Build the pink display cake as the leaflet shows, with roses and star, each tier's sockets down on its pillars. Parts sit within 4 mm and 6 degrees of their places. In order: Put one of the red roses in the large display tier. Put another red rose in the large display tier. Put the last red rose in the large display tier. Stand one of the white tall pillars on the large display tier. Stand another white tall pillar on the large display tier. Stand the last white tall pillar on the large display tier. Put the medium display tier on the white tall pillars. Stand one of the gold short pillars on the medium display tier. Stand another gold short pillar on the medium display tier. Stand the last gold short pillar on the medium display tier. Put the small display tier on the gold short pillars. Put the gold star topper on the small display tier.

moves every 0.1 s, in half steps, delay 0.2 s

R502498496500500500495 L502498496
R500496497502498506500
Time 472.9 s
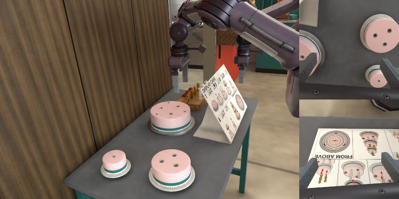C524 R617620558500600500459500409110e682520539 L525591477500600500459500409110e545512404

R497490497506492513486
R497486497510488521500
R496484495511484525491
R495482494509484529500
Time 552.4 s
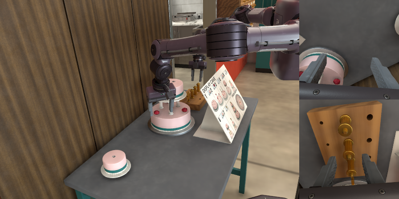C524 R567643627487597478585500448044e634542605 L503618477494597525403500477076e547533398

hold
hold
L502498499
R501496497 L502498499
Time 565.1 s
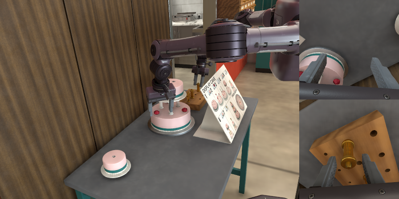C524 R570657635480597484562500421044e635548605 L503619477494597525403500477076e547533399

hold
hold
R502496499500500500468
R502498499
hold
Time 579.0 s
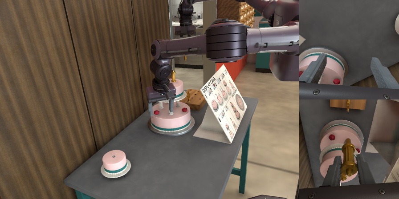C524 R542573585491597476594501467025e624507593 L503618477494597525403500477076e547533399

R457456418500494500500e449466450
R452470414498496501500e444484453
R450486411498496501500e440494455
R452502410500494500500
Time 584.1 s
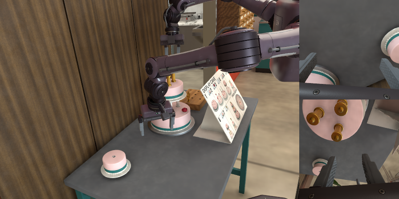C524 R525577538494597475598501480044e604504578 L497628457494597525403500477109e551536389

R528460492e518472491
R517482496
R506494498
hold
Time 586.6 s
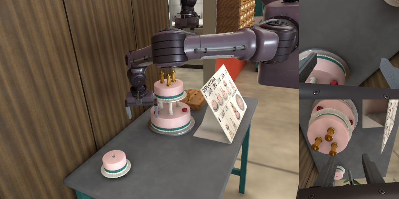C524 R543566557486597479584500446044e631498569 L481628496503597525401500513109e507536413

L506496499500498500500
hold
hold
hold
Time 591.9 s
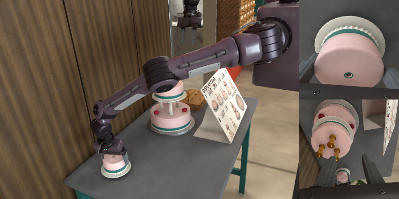C524 R544567559483595475583500444044e633499569 L449664461507597525403501524099e505556419

R493538531473500518526 L523416526
R492540533472500519500 L530406533e499444477
R493538531472500519511 L535402541500500500500e497448483
R491536530472500519500 L536404542e502456490
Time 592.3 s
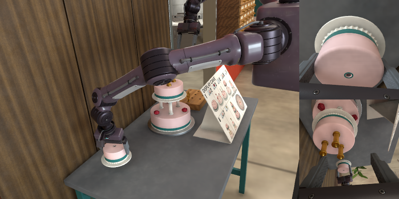C524 R541575566472587459583500444073e638510577 L452649466506597525403500524099e505545411

R490536532472502519510 L537404545e501456496
R490536532471502521500 L539406546
R492536533471500521515 L539406546
R492536533474500521500 L539406546
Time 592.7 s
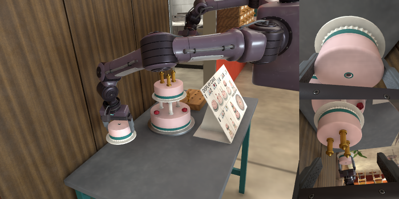C524 R538583572461571442583500444095e640522582 L460629476506597525403500524099e506535407

R491532530475500519500 L537406548
R494524523480500515500 L537406548
R497516515486500510500 L539408546e503460527
L541408546
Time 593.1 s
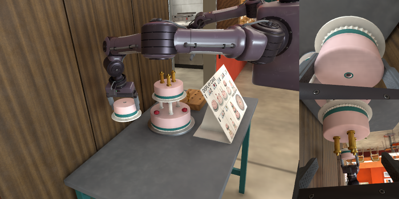C524 R536590580452552429583500444110e638533583 L468606488506597525403500524099e506528408

R503500499499502502500 L542410548e507452539
L545416555e511446544
L548422560e515444552
L554434566e515454556
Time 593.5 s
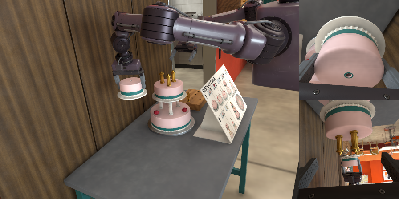C524 R536591580451550429583500444110e638535583 L477587499506597525403500524099e508517414

L558446574e514464563
L562460579e518466569
L565474582e519472571
L567490583
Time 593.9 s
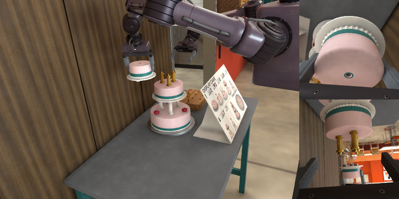C524 R536591581451550429583500444110e638535583 L488578514507597525403500524099e512508426

L567502583502500501500
L565514582
L564520580
L565524579e527512584
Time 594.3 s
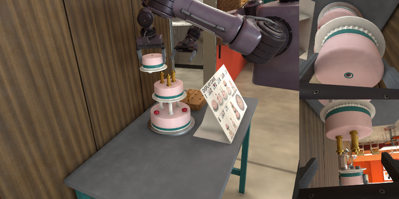C524 R536591581451550429583500444110e638535583 L504579535506597525403500524099e515507441

L563524575
R503498495 L548518557
L533512537
L516504516
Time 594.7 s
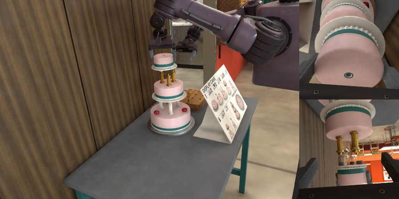C524 R536591581451550428583500444110e638535583 L516584551506597524403500524099e520510457

hold
hold
hold
hold
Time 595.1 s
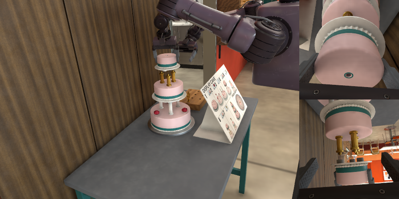C524 R536591580451550429583500444110e638535583 L516584552506597525403500524099e521510459

hold
L501498496
R501498496 L497500493
R499498494
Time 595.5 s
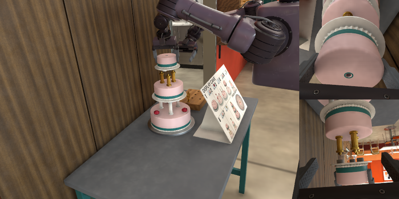C524 R536591581451550429583500444110e638535583 L517584552506597525403500524099e521510459

hold
hold
hold
L502498497500494500500
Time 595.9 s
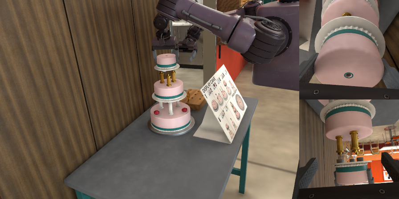C524 R536591581451550429583500444110e638535583 L516585552506597525403500524099e521511459

L502498497500488500500
L502500494500482500500
L499502494500478500500
L499502494500472500500
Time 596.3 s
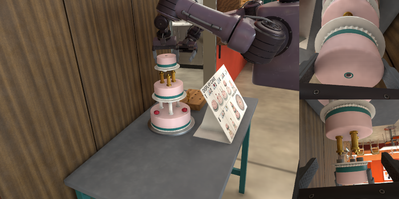C524 R536591581451550429583500444110e638535583 L516585552504597525401500516099e521511459

L501502496500468500500
L501502496501468498500
L501502496501470498500
L501502496500474500500e506502512
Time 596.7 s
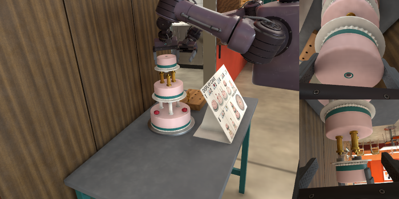C524 R536591581451550429583500444110e638535583 L516586552499597526400500493099e520513459

L501500496500480500500
L501498496500486500500
L501500496500490500500
L501504496
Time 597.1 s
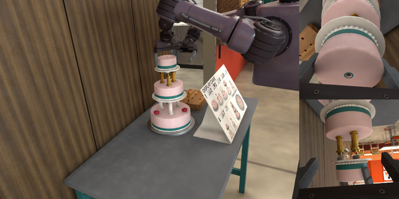C524 R536591581451550429583500444110e638535583 L516586552495597525403501476099e521513460

L501506496
L501510496
L501512496
L501512496
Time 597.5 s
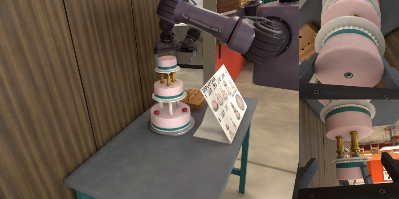C524 R536591581451550429583500444110e638535583 L516589552494597525403500475099e520514460

L501512496501500498510
hold
L501502496500500500500
hold
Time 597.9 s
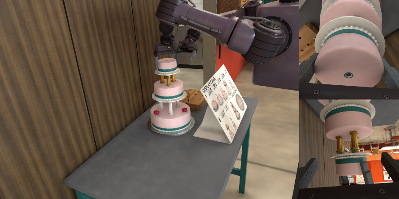C524 R536591581451550429583500444110e638535583 L516590552495597525403501475099e520515460

hold
hold
hold
hold
hold
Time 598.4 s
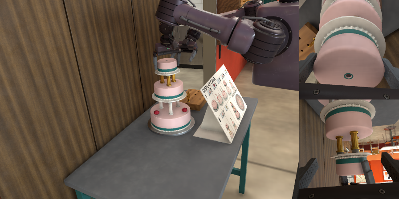C524 R536591581451550429583500444110e638535583 L516591552495597525403501475109e520515460

L502496494
hold
L501498496
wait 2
R507522505509498494493 L501482496
R514546515517498490482 L501462496
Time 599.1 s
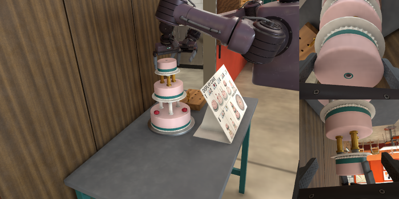C524 R536591581451550429583500444110e638535583 L516591552494597525403501475109e520515460

R520562521522498486500 L501448496
R523574523527498482471 L501446491e517466500
R525578527528496481500 L498448472500508500500e506464480
R524578529528496481484 L490458447500518500500e489474453
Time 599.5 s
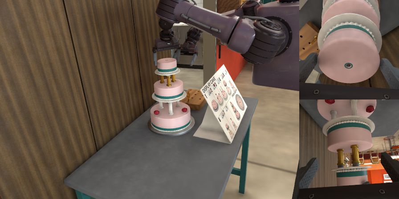C524 R540605586458565437584500445086e633533582 L516581551495597525403501475109e522510459

R522578528531498480500 L485476424500520500500
R522578528532498481489 L483494408500520500500
R524576529530496482500 L484510407500520500500
R526576530530496482485e457532485 L485522409500520500500
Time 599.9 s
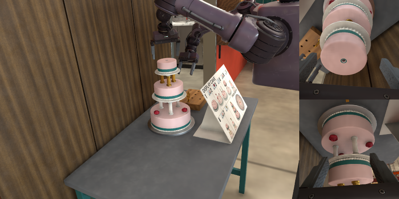C524 R544620592469581450585500447064e626533580 L514575540497597525401500487109e516506444

R526574530529498483500e464542489 L485530412500520500500
R525570527527498485500e469544486 L487534413500520500500
R520554521524498487500e470534487 L488536416500520500500
R514538512516498491500e476524489 L487538423500518500500
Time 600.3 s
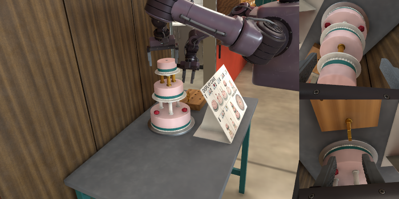C524 R549639600483594471586500449044e620540578 L510581518501596526400500504109e511509425

R508518506508500496500e483516493 L490530440500514500500
L496518461500508500500
L501508481499504502500
L502504494
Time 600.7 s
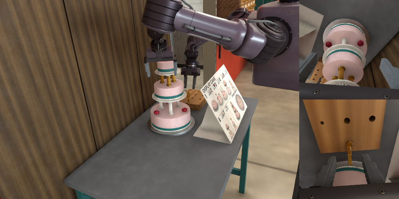C524 R551644602487597477587500450044e618543577 L507588505504596527401500515109e510515412

L503500499498500499500
hold
L501498498
hold
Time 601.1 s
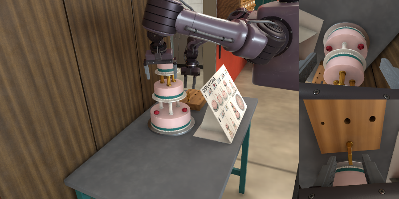C524 R551644602487596477587500450044e618543577 L507589504504597526401500516109e510515412

hold
hold
L503498499
hold
L503500499
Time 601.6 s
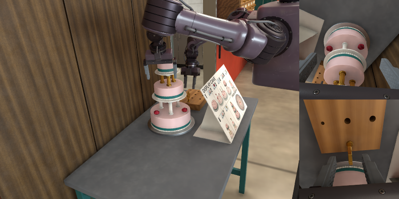C524 R551644602487596477587500450044e618543577 L507589504504597526401500516109e510515412

hold
hold
R495512479501500498500
R488528465
R490544469
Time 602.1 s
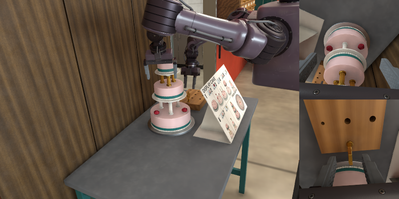C524 R551644602487597478586500450044e617543577 L507589505504597526401500516109e510515412

R497552483
R500546493
R504532498
R504516498
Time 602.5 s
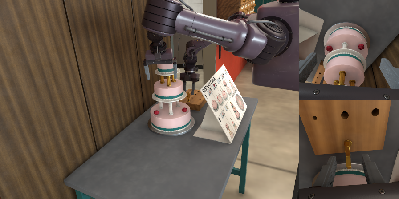C524 R548656597488597478587499450044e614550575 L507589504504597526401500516109e510515412

hold
hold
R504496498500500500460
R503498499500500500460 L501498498
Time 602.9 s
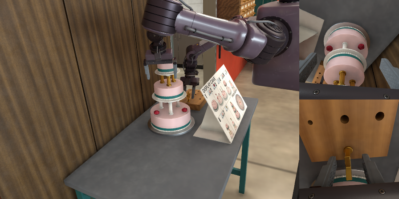C524 R549658597487597478587500450044e614551574 L507589504504597526401500516109e510515412

R501498498500500500460
hold
R504498498500502500461
hold
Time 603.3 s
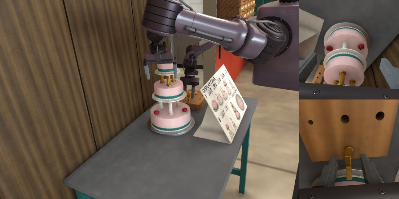C524 R548658597488597477587499450017e613552574 L507589505504597526401500516109e510515412

hold
hold
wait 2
R504486498
R504472498
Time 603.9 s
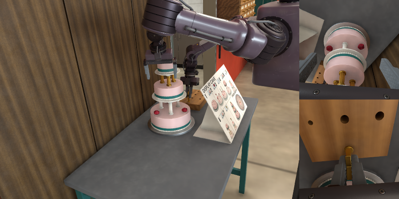C524 R548658597487597478586499449008e614552574 L507589504504597526401500516109e510515412

R502460497502498501500
R503452495
R498432492
R493416485
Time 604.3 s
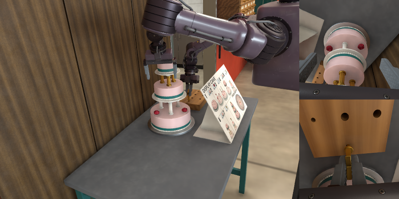C524 R548652597487597478587500450008e617546577 L507589505504597526401500516109e510515412

R490404479
R488398475
R487398474e497444493
R485398473498498499500
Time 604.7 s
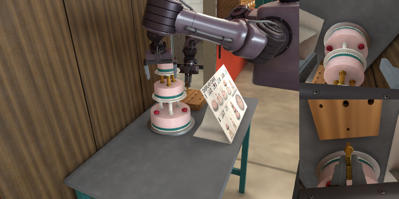C524 R546630593487597479587501450008e621535578 L507589505504597526401500516109e510515412

R484396474
R483398471
R483398471
R485398473
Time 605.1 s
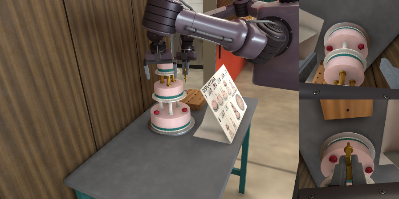C524 R543611588487597478587500451008e621523576 L507589504504597526401500516109e510515412

R485398473500498500500e480444469
R485400473e476438461
R483400469e473438455
R479404464e468444448
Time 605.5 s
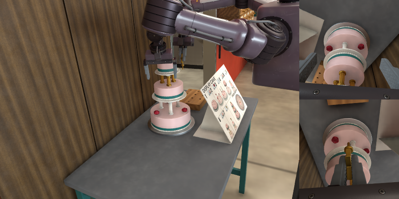C524 R538586582487597478587500451008e619511571 L507589505504597526401500516109e510515412

R470410455e462450442
R464422443500498500500e457458439
R456442430
R447466422
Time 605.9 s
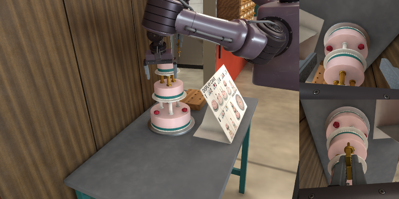C524 R531566573488597478588500452008e613499559 L507589504504597526401500516109e510515412

R445494418499498502500e454502458
R449514423e458510466
R463520441e463516477
R477518460e470518487
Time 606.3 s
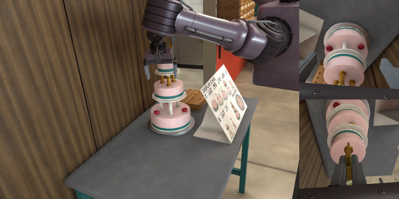C524 R521563557488597478588500453008e604498550 L507589504504597526401500516109e510515412

R492510480e481512492
R502504494e489506495
hold
hold
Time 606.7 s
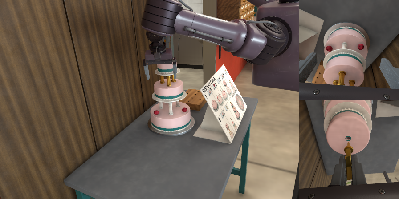C524 R515566550488597478588500453008e602499549 L507589504504597526401500516109e510515412

hold
hold
hold
R506500502
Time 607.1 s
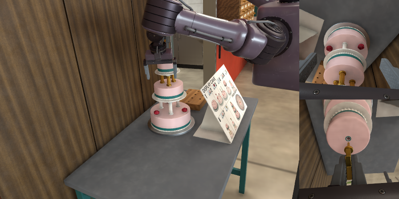C524 R515566550487597478588501453008e602499549 L507589504504597526401500516109e510515412

hold
R507500500
hold
hold
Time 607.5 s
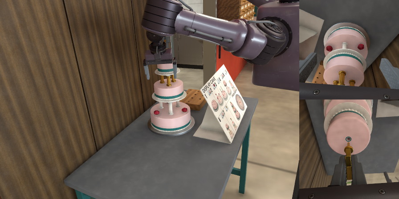C524 R515566550487597478588501453008e602499549 L507589504504597526401500516109e510515412

R506502502
R507506505
R508510503
R506514502
R504522501
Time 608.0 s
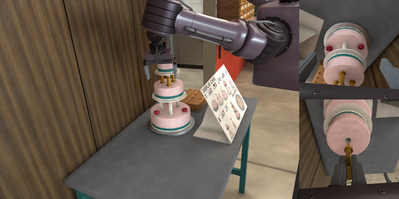C524 R516567551487597478588500453008e602500550 L507589504504597526401500516109e510515412

R506530499
R506530499
R504524501500500500536
R506514499
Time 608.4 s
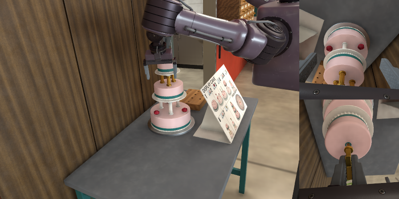C524 R516573551487597478588501453008e603503553 L507589504504597526401500516109e510515412

R506504499
hold
hold
hold
